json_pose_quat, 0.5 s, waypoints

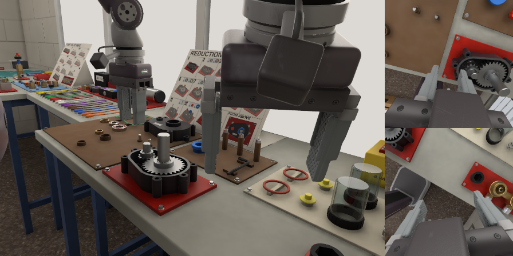R 309 -430 1057, 23 19 -95, 65 -76 0, 94. L 404 -23 1000, 0 -1 -100, 12 -99 1, 40. Base. Camera 82 -561 1168, 66 69 -30, 73 -69 3
{"right": {"position": [0.309, -0.430, 1.057], "rotation": [0.052, -0.927, -0.344, -0.143], "gripper": 0.094}, "left": {"position": [0.404, -0.023, 1.000], "rotation": [0.005, 0.998, 0.063, 0.002], "gripper": 0.040}, "base": [0.000, 0.000, 0.000]}

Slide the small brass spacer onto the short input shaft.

{"right": {"position": [0.309, -0.431, 1.057]}, "left": {"position": [0.425, 0.166, 0.999], "rotation": [0.000, 1.000, 0.027, 0.000]}}
